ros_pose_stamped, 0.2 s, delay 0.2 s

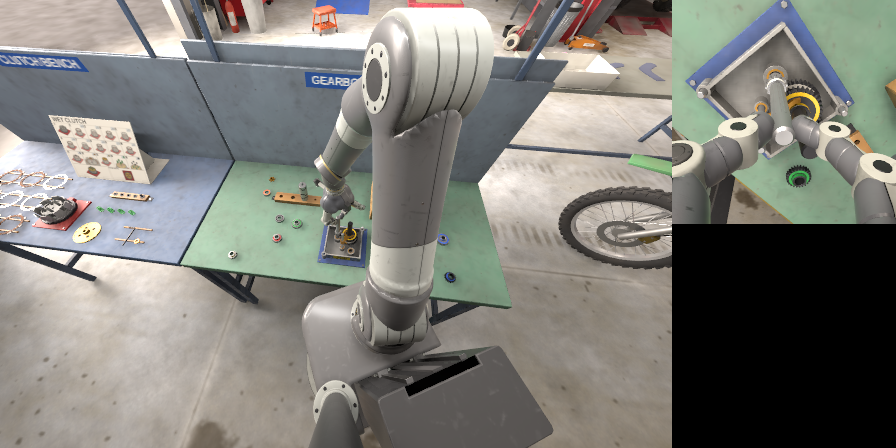R 456 -30 182, 3 -7 -100, 40 -91 8, 10, tips 0 -19 175, 30 95 176, 0 15 177, -30 103 173. Base. Head -19 58. Camera 6 134 892, 51 -17 -84, -33 -95 0
pose: {position: {x: 0.4562, y: -0.0300, z: 0.1819}, orientation: {x: 0.978, y: 0.204, z: 0.009, w: 0.039}}
gripper: {position: 0.0103}
thumb: {thumb_x: 0.0000, thumb_y: -0.0189, thumb_z: 0.1751}
index: {index_x: 0.0303, index_y: 0.0945, index_z: 0.1763}
middle: {middle_x: 0.0000, middle_y: 0.0147, middle_z: 0.1773}
ring: {ring_x: -0.0303, ring_y: 0.1029, ring_z: 0.1734}
base: {forward: 0.0000, left: 0.0000, turn_left: 0.000}
head: {pan: -0.332, tilt: 1.005}

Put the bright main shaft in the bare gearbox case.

pose: {position: {x: 0.4557, y: -0.0305, z: 0.1612}, orientation: {x: 0.978, y: 0.204, z: 0.009, w: 0.040}}
gripper: {position: 0.0000}
thumb: {thumb_x: 0.0000, thumb_y: -0.0008, thumb_z: 0.1671}
index: {index_x: 0.0303, index_y: 0.0941, index_z: 0.1765}
middle: {middle_x: 0.0000, middle_y: -0.0111, middle_z: 0.1642}
ring: {ring_x: -0.0303, ring_y: 0.1080, ring_z: 0.1699}
base: {forward: 0.0002, left: 0.0000, turn_left: 0.000}
head: {pan: -0.330, tilt: 1.005}
